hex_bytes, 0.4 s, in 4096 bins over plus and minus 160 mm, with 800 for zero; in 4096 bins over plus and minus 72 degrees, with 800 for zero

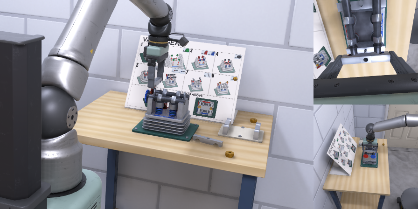R 25 379 1502, 0 100 0, -27 0 -96, 99. Camera 545, 2 29 96, 100 -8 0

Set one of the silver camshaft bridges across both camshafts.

8057FA841800800800305
